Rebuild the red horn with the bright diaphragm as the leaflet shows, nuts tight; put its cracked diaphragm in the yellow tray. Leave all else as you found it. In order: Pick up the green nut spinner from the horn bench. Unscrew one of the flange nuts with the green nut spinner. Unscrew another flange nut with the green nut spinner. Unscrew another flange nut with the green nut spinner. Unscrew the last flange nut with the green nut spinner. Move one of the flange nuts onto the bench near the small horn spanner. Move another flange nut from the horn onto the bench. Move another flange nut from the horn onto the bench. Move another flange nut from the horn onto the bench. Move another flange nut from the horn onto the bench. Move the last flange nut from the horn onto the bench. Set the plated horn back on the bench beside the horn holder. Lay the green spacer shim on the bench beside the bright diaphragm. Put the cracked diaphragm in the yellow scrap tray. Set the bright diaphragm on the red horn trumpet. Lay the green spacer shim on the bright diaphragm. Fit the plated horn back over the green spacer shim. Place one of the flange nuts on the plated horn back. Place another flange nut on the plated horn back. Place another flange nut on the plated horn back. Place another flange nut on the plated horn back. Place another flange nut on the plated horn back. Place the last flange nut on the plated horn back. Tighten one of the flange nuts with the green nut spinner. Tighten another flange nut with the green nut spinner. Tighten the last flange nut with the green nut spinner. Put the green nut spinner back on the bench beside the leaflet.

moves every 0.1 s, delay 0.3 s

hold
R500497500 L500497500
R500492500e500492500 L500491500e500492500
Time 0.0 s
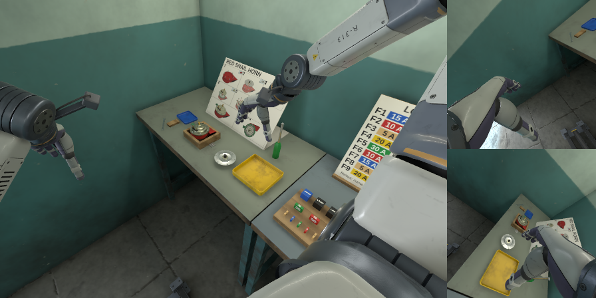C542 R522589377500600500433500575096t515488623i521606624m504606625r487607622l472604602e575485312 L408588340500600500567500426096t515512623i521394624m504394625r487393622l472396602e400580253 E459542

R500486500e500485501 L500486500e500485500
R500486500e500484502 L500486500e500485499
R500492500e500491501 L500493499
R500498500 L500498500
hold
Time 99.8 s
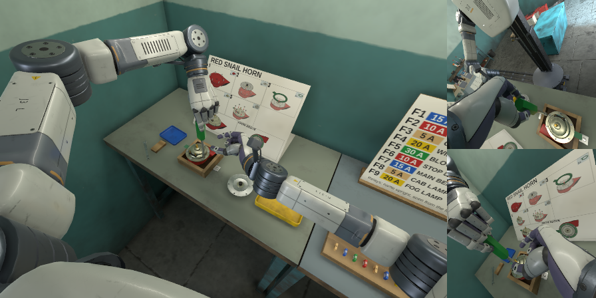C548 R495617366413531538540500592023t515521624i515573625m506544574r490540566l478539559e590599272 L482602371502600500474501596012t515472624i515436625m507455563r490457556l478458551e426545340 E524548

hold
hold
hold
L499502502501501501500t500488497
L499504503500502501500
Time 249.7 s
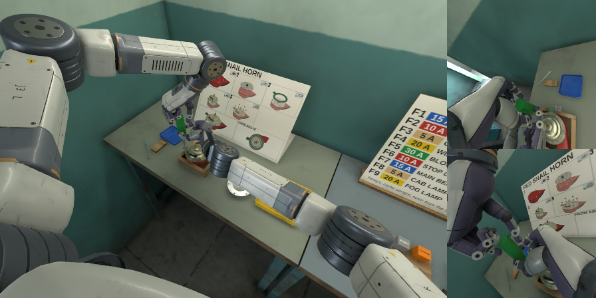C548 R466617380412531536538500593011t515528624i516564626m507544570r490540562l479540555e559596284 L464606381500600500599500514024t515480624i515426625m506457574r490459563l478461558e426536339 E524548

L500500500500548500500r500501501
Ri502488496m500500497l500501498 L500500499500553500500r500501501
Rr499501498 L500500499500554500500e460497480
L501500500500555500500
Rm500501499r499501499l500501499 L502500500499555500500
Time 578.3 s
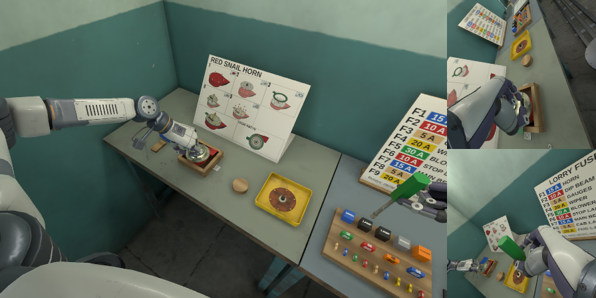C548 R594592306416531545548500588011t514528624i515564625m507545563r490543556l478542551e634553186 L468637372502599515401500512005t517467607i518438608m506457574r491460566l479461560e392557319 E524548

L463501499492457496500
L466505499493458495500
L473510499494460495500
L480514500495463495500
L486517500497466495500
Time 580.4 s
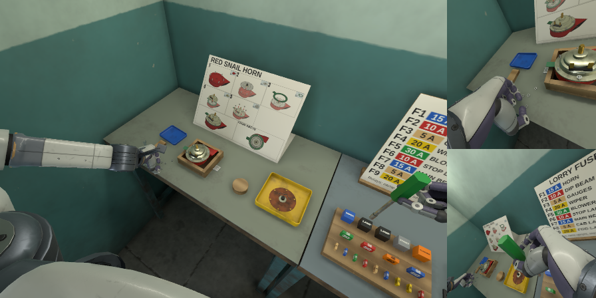C547 R594592306416531545548500588011t516528624i516564625m507545563r490543556l478542551e635553186 L440654370520598504519500402005t517467607i518438608m506457574r491460566l479461560e380556305 E524548

Rt500512497 L500507501
hold
hold
hold
hold
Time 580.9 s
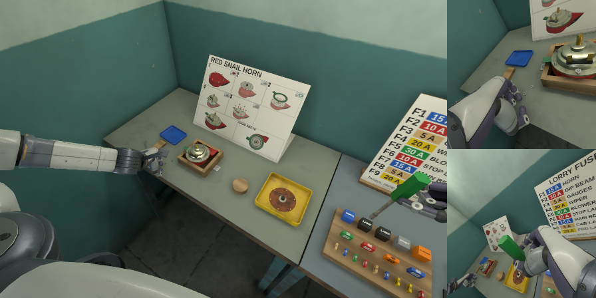C548 R594592306416531545548500588011t515528624i516564625m507545563r490543556l478542551e635553186 L441659371520598504517500401005t517467607i518438608m506457574r491460566l479461560e382559308 E524548

Lt500496500i500505500
hold
Lt500496500i500505500
Li501505500
Li501505500
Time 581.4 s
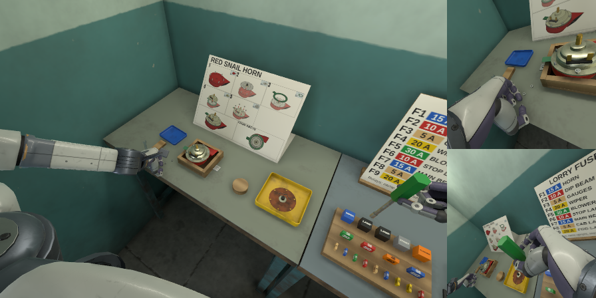C548 R594592306416531545548500588011t514528624i516564625m507545563r490543556l478542551e635553186 L441659371520598504517500401002t517465607i518441608m506457574r491460566l479461560e382559308 E524548

Lt500498499i501505499
Rt502512497 Lt500501499i500501499
Lt500499498i500503498m500500498r500499498l500499498
Lm500500497r500500497l500500497
Lt501496498i501504498m500500497
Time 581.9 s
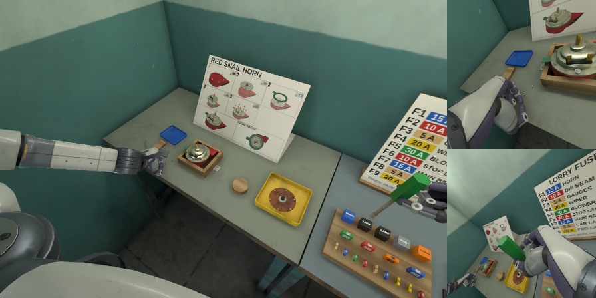C548 R594592306416531545548500588011t514528624i516564625m507545563r490543556l478542551e634553186 L441658371520598504517500401000t517463607i519446609m506457574r491460566l479461560e382559308 E524548

Lm500500497r500500497l500500498
Lm500500497l500499498
Lt500497499i500503499m500500497r499499498
Lm500500497r499499498l500499498
hold
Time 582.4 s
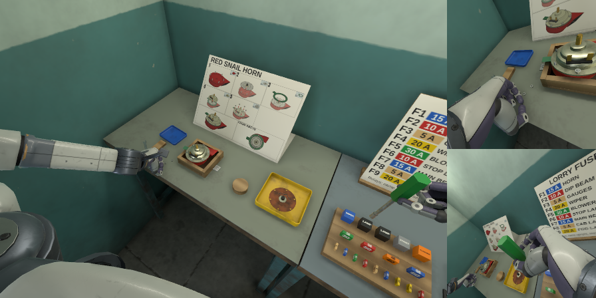C548 R594592306416531545548500588011t515528624i516564625m507545563r490543556l478542551e635553186 L441659371520598504517500401000t518464606i519446608m506456570r491460562l479461556e382559308 E524548

hold
hold
L500499500
L500498500t501496498r500499499
L500495500
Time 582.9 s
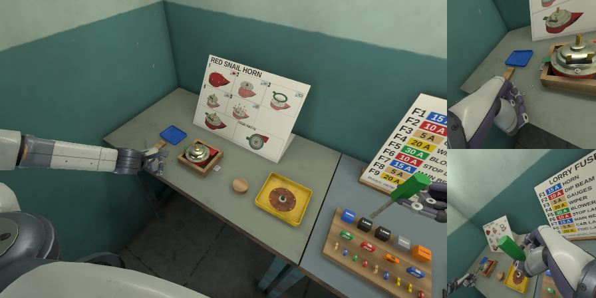C548 R594592306416531545548500588011t515528624i516564625m507545563r490543556l478542551e634553186 L441659371520598504517500401000t517464607i519447608m506456567r490459560l478460554e382559308 E524548

Rt503513497 L499492499
L496488498
L493487497
L495491498
hold
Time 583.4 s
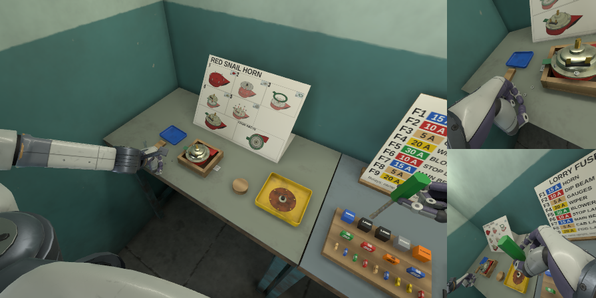C548 R594592306416531545548500588011t516528624i516564625m507545563r490543556l478542551e634553186 L440656370521598504517500401000t518464607i519447609m506456567r490458559l478460554e382558307 E524548

L500500500
hold
hold
L500498500
L501494500
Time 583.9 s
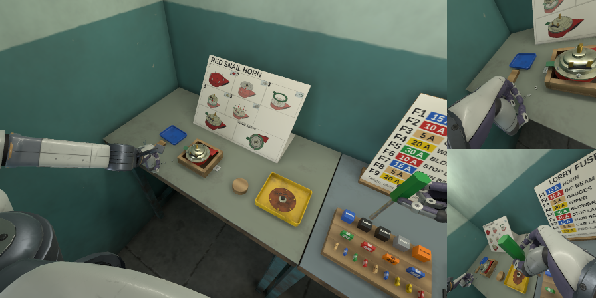C548 R594592306416531545548500588011t516528624i516564625m507545563r490543556l478542551e634553186 L439653370520598504517500401000t518464607i519447609m506456567r490458559l478460554e379556304 E524548

L503485501500501500500
L506477503
L510469505500502500500
L515465506500502500500
L521468509500503500500
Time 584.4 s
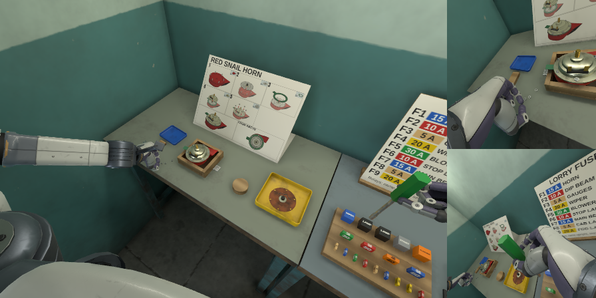C548 R594592306416531545548500588011t516528624i516564625m507545563r490543556l478542551e635553186 L440649370520598503516500401000t518464607i519447609m506456567r490458559l478460554e379555303 E524548

Rt500512497 L528475512500503500500
L535487515500503500500
L539498517500502500500
L534509515500502500500
L525515511500502500500
